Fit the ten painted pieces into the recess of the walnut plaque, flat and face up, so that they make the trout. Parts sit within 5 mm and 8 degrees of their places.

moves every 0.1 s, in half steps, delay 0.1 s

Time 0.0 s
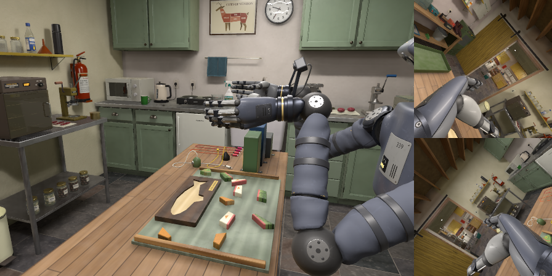C515 R533519518408493461461498592096t515488623i521606624m504606625r487607622l472604602e614593543 L513523436437501578577489563096t515512623i521394624m504394625r487393622l472396602e556587371

hold
R500496500 L500496500
R500484500e500484500 L500484500e500484500
R500468500e502468499 L500468500e502468499
R502456499e500456500 L502456499e500456500
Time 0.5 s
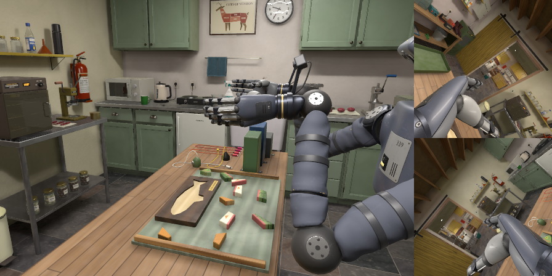C515 R533514518408493461461498592096t515488623i521606624m504606625r487607622l472604602e613589542 L513518436437501578577489563096t515512623i521394624m504394625r487393622l472396602e556584371

R503448498e494452502 L502448499e496452505
R502450499e493452500 L500450500e496452505
R498458501e497458500 L500458500e500458500
R498460501e500460500 L500460500e500460500
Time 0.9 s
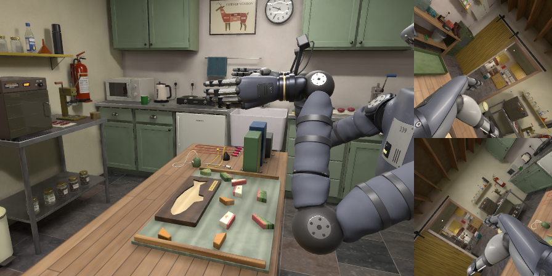C515 R533503518408493461461498592096t515488623i521606624m504606625r487607622l472604602e612579543 L513508436437501578577489563096t515512623i521394624m504394625r487393622l472396602e556573372

R500460500e503460500 L500460500e502460499
R502456499e500458500 L502456499e500458500
R502458499e500458500 L502458499e502460499
R502462499e503462500 L500462500e502462496
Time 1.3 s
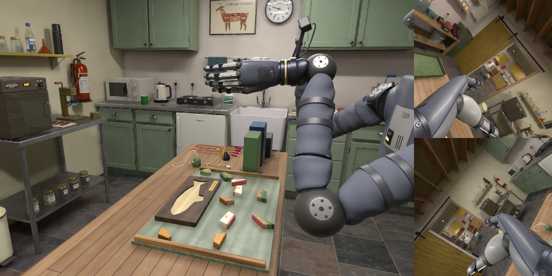C515 R533494518408493461461498592096t515488623i521606624m504606625r487607622l472604602e612570543 L513498436437501578577489563096t515512623i521394624m504394625r487393622l472396602e556564372

R500472500e510468500 L500472500e505468494
R500486500e509482498 L500486500e505484494
R500496500
hold
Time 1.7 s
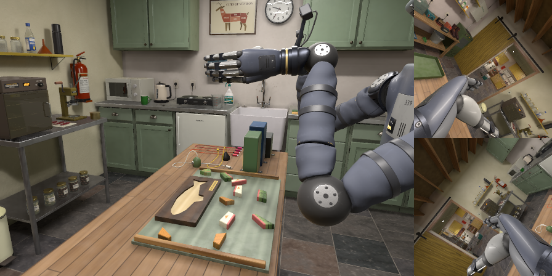C515 R534491518408493461461498592096t515488623i521606624m504606625r487607622l472604602e614566542 L513496436437501578577489563096t515512623i521394624m504394625r487393622l472396602e557560371

hold
hold
hold
L502498499 B501500504
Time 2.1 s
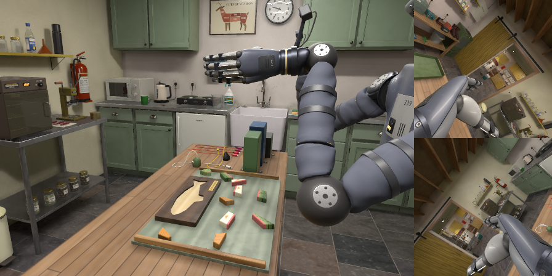C515 R533491518408493461461498592096t515488623i521606624m504606625r487607622l472604602e614565542 L513496436437501578577489563096t515512623i521394624m504394625r487393622l472396602e557560371

B502500513
B504500525
R496500495 B506500536
L498500494 B509500547
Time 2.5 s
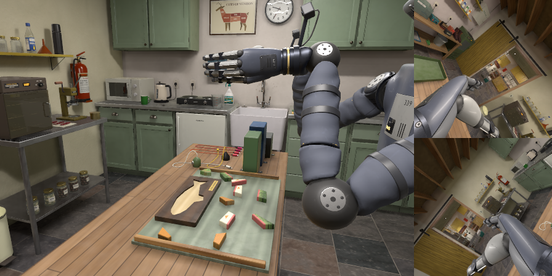C515 R524491507412493453453498588096t515488623i521606624m504606625r487607622l472604602e604565540 L511496424431501572572489569096t515512623i521394624m504394625r487393622l472396602e559560365

L498500494 B510500556
R498500497 B511501564
B512501569
R500498497 B513501573
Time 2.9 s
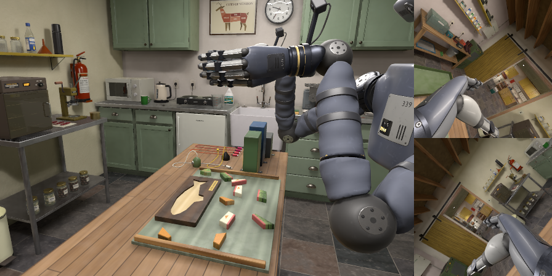C515 R505491479423493437437498577096t515488623i521606624m504606625r487607622l472604602e579566528 L509496395418501557556489582096t515512623i521394624m504394625r487393622l472396602e567560348

L500500497 B514501576
B514501577
B514501576
B513501573
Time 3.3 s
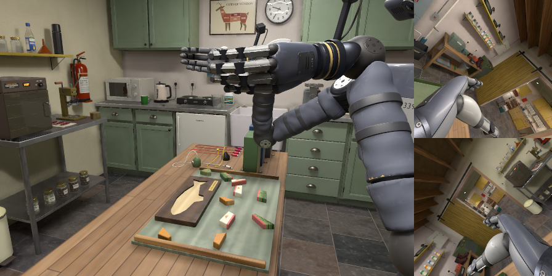C515 R492491447437493422422498563096t515488623i521606624m504606625r487607622l472604602e551565507 L513496366408501539539489592096t515512623i521394624m504394625r487393622l472396602e582560329

B512501569
B511501562
B510501555
B508501545
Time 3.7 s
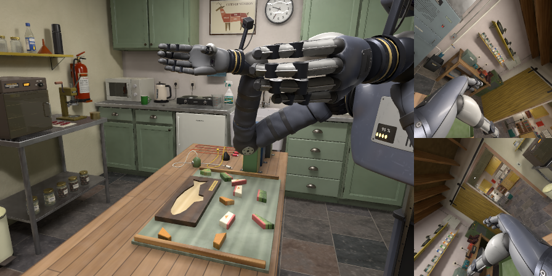C515 R486491415454493412412498547096t515488623i521606624m504606625r487607622l472604602e533565486 L523496339402501520520488597096t515512623i521394624m504394625r487393622l472396602e597560317

B506501535
R502498506 L501498504 B504500524
B502500513
R502500506 L499498506
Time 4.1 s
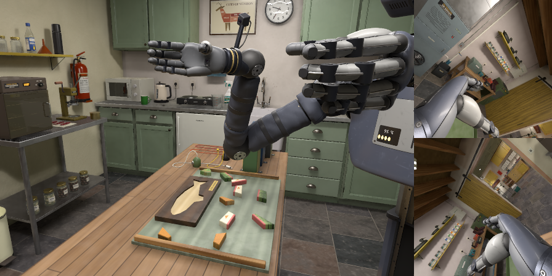C515 R486491402461493408408498539096t515488623i521606624m504606625r487607622l472604602e526565476 L528496329401501512512488599096t515512623i521394624m504394625r487393622l472396602e604560313

hold
hold
hold
hold
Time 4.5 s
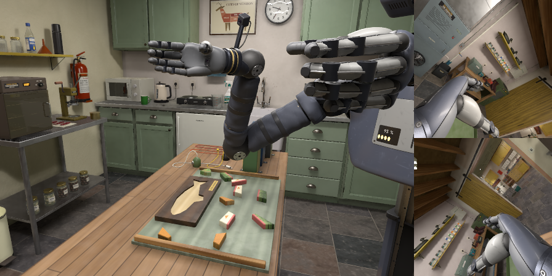C515 R486491403461493408408498539096t515488623i521606624m504606625r487607622l472604602e526566476 L528496330401501512512489599096t515512623i521394624m504394625r487393622l472396602e604560313

hold
hold
hold
Rm500499500
Ri498500500m500485500r500492501l500499501
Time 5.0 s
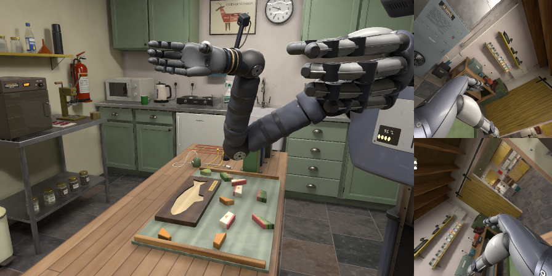C515 R486491403461493408408498539096t515488623i521606624m504606625r487607622l472604602e526566476 L528496330401501512512489599096t515512623i521394624m504394625r487393622l472396602e604560313

Ri496500500m500453485r500462496l502480507
Ri495500500m501445465r502437471l505448498
Rm502458453r502447450l507438471
Ri498500500m502482464r502474451l505459452
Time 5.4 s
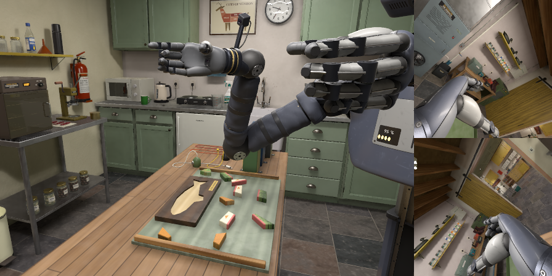C515 R486491403461493408408498539076t515488623i517605624m505553601r488553606l475566607e526565476 L528496330401501512512489599096t515512623i521394624m504394625r487393622l472396602e604560313

Rr501495473l502487464
Rl500499485
Rl501500498
R496502505502504499500t500508501i500492501r500500498l501500496
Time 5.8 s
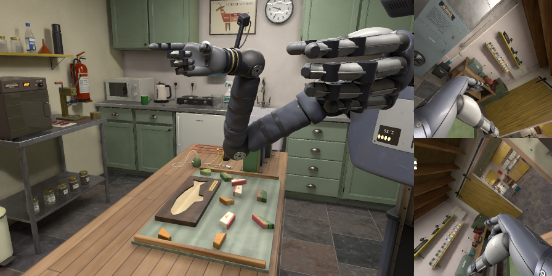C515 R486491403461493408408498539071t515488623i516605624m506543575r490540568l478538564e526565476 L528496330401501512512489599096t515512623i521394624m504394625r487393622l472396602e604560313

R489506513503512498500t500512501i500489501
R481510519504520499500t500513501i500487501l500501497
R477516522506526498500t500513500i500487500
R472520523506530495500t500513500i500486500
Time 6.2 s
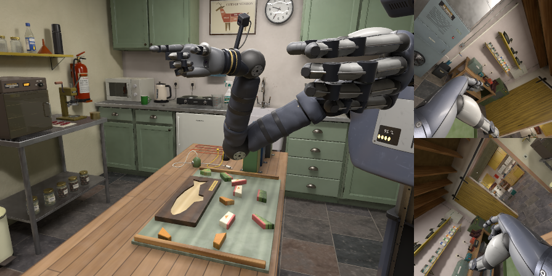C515 R482494407449497414414498552049t515502624i516590625m506543575r490540566l479539560e526565476 L528496330401501512512489599096t515512623i521394624m504394625r487393622l472396602e604560313

R471524524508534494500t500513500i500487500
R475530526507536492500t500512500i500488500e494494492
R482534526507536492500t500510500i500495500
R489536526508536491500t500502500i500495500
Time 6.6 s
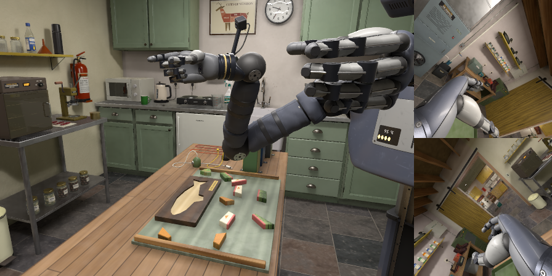C515 R476500412430503428428498570028t515516624i516576625m506543575r490540566l479539560e525565474 L528496330401501512512489599096t515512623i521394624m504394625r487393622l472396602e604560313

R495540524507534490500t500502500
R501546524507534490500t500499500i500499500
R506550528508534487500t501511498i501490498m500500498r500501499l500500499
R511552532507534485500t500502500i499500500m500501500r500501500l501500500e514522475
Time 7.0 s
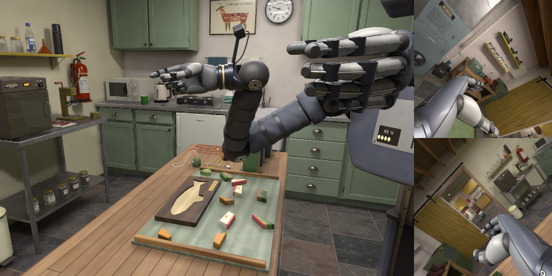C515 R474509419415513449449498586024t515519624i516573625m506543574r490540566l479539560e526567471 L528496330401501512512489599096t515512623i521394624m504394625r487393622l472396602e604560313

R513556535507534485500t500510498i500491498m500500499r500500499l500500499e526540464
R517560537507534485500t499497501i499504501m500500501r500500501l500500501e533548461
R520560540505532484500e540550460
R520560545504532482500e550554453
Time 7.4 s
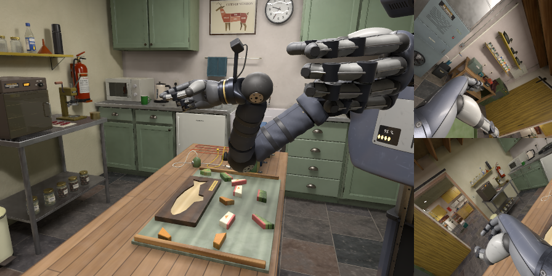C515 R478524429407526476474498597019t515523624i515570625m506543574r490540566l478539560e533576463 L528496330401501512512489599096t515512623i521394624m504394625r487393622l472396602e604560313

R524562549503532480500i500502500e559556449
R525562554503532480500e563550454
R524562557502532479500l500500499e564544455
R524562559501532477500e567540453
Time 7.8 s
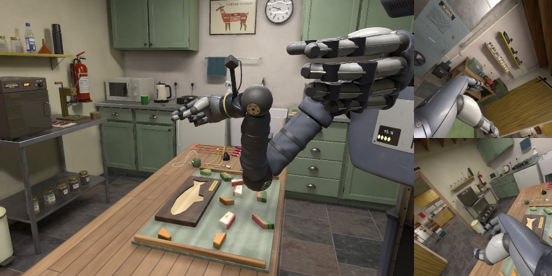C515 R483538441409541498497498600021t515521625i515572625m506543574r490540566l478539560e547588454 L528496330401501512512489599096t515512623i521394624m504394625r487393622l472396602e604560313

R523562562499530478500e562534459
R525562564499530478500e557528466
R527564567498530477500l501500500e554522465
R530564567495530476500e547516473
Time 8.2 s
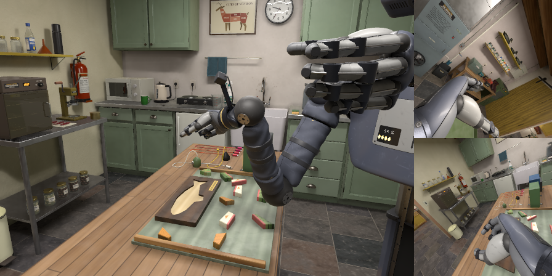C515 R489552456419556517519498598022t515521625i515572625m506543574r490540566l478539559e560594446 L528496330401501512512489599096t515512623i521394624m504394625r487393622l472396602e604560313

R531564569493530478500e537512490
R534564569493530478500e534510495
R535564568492528479500e528510501
R541564566490526480500e526512511
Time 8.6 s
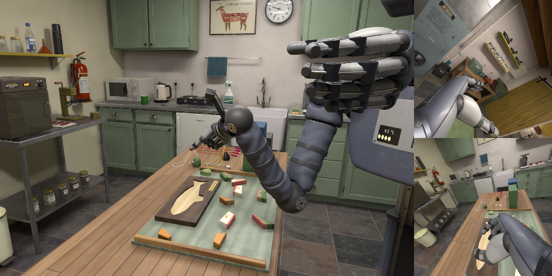C515 R496567472435570530540498592022t515521625i515572625m506543574r490540566l479539559e568597445 L528496330401501512512489599096t515512623i521394624m504394625r487393622l472396602e604560313

R545562564489526478500e524510509
R548562562489526478500e527508500
R553564558487526479500e532508493
R556566553487524482500e534508492
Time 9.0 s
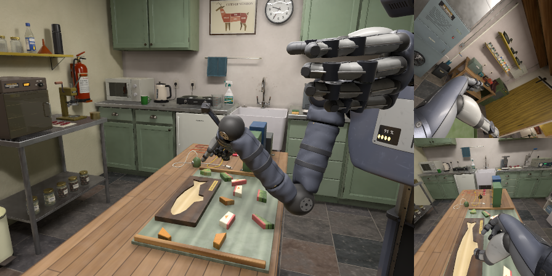C515 R506580485451580534554498584022t515521625i515572625m506543574r490540566l479539559e574599445 L528496330401501512512489599096t515512623i521394624m504394625r487393622l472396602e604560313

R558568549487524482500e537506493
R551574542488522484500e536506498
R538584534488518487500e533508508
R522588526490514490500e530510520
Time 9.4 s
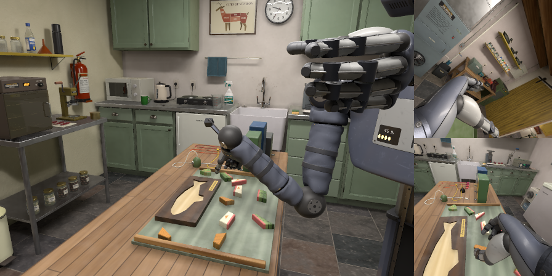C515 R519599496469589533569498573022t515521625i515572625m506543574r490540566l479539559e582600446 L528496330401501512512489599096t515512623i521394624m504394625r487393622l472396602e604560313

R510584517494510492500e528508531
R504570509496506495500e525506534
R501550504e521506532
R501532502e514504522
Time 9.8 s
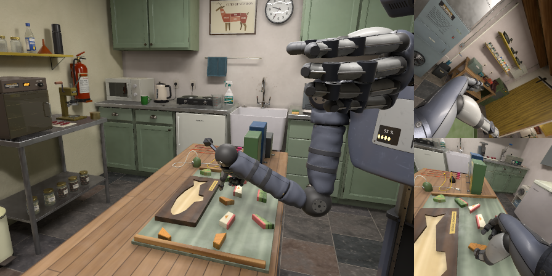C515 R520615498474591531572497569022t515521625i515572625m506543574r490540566l479539559e588602452 L528496330401501512512489599096t515512623i521394624m504394625r487393622l472396602e604560313

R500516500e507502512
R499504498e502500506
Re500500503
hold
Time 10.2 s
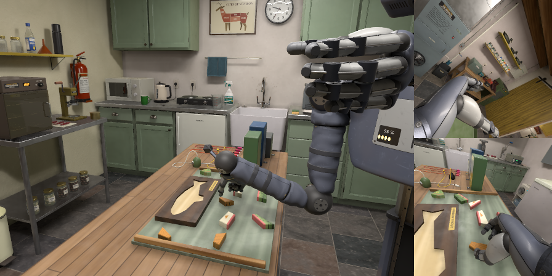C515 R520617498474591531572497569022t515521625i515572625m506543574r490540566l479539559e589602454 L528496330401501512512489599096t515512623i521394624m504394625r487393622l472396602e604560313

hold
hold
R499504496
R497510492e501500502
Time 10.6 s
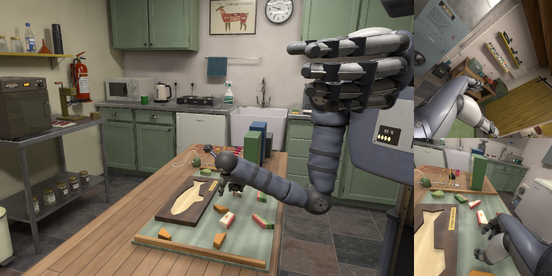C515 R520617498474591531572497569022t515521625i515572625m506543574r490540566l479539559e589602454 L528496330401501512512489599096t515512623i521394624m504394625r487393622l472396602e604560313

R497512492e504500505
R498512494e504500505
R499516496e506500505
R502522499e507502510
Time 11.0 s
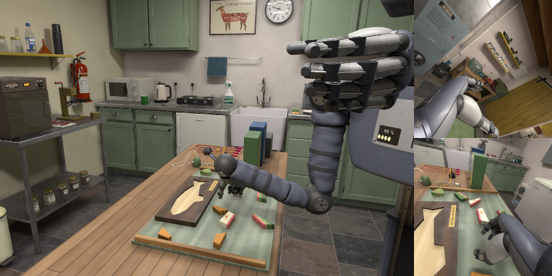C515 R520620496474591531572497569022t515521625i515572625m506543574r490540566l479539559e590602455 L528496330401501512512489599096t515512623i521394624m504394625r487393622l472396602e604560313

R502522499e509502513
R500520500e508500514
R500516500e505500514
R500510500e503502515
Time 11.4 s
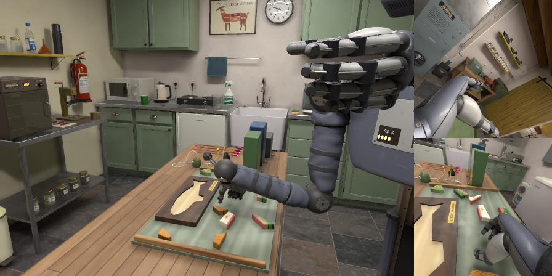C515 R520624496474591531572497569022t515521625i515572625m506543574r490540566l479539559e591602458 L528496330401501512512489599096t515512623i521394624m504394625r487393622l472396602e604560313

R500504500e501500512
hold
hold
hold
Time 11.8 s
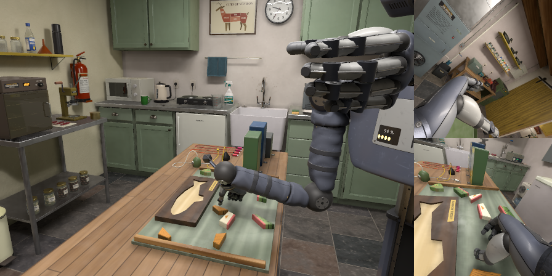C515 R520625496474591531572497569022t515521625i515572625m506543574r490540566l479539559e591602460 L528496330401501512512489599096t515512623i521394624m504394625r487393622l472396602e604560313

R500488500e497500490
R500476500e493500480
R500470500e489500476
R500470500e489498478
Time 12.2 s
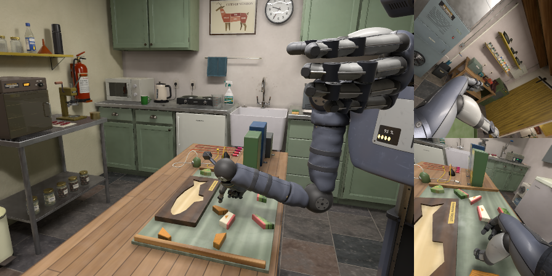C515 R520620496474591531572497569022t515521625i515572625m506543574r490540566l479539559e590602456 L528496330401501512512489599096t515512623i521394624m504394625r487393622l472396602e604560313

R500480500e492498486
R500492500e497500492
R500498500
hold
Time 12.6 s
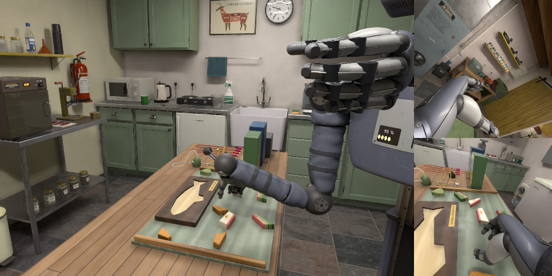C515 R520618496474591531572497569022t515521625i515572625m506543574r490540566l479539559e589602454 L528496330401501512512489599096t515512623i521394624m504394625r487393622l472396602e604560313

hold
R499490498499500498500e488498484
R498480497494502495500e475494466
R494480492486502488500e455486449
R492484489480500480500e438480436
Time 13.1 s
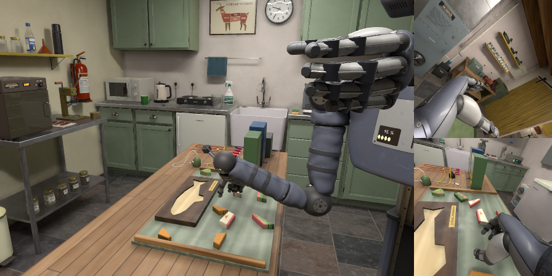C515 R520616496477593528573498569022t515521625i515572625m506543574r490540566l479539559e584601447 L528496330401501512512489599096t515512623i521394624m504394625r487393622l472396602e604560313

R488490487475500476500e426472433
R487494485472500476500e421464437
R487496485474500475500e421458447
R488498484473500473500e422454455
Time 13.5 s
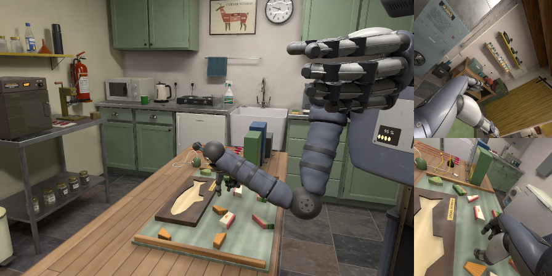C515 R517614491497600507572498569022t515521625i515572625m506543574r490540566l479539559e567593433 L528496330401501512512489599096t515512623i521394624m504394625r487393622l472396602e604560313

R488500484473500473500e424450464
R487500485473502473500e427448475
R487500485471502474500e430448482
R487500485472500476500e432446488
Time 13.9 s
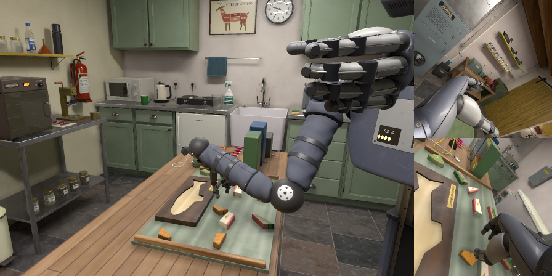C515 R515614487517597485572498569022t515521625i515572625m506543574r490540566l479539559e551582427 L528496330401501512512489599096t515512623i521394624m504394625r487393622l472396602e604560313

R487502485474500475500e435444493
R488502487474500475500e438444503
R489506486475500476500e444450509
R491510487477502479500e452456513
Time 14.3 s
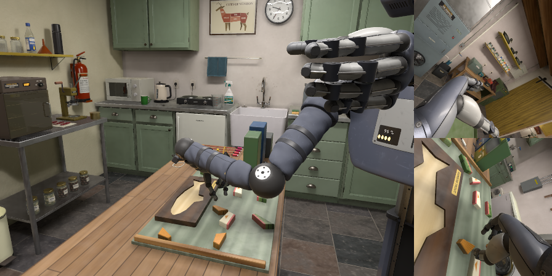C515 R514614484534589469571498570022t515521625i515572625m506543574r490540566l479539559e538570427 L528496330401501512512489599096t515512623i521394624m504394625r487393622l472396602e604560313

R493518490484500485500e467468512
R496522495491500492500e479478508
R499518498e487484502
R500510500e493488498
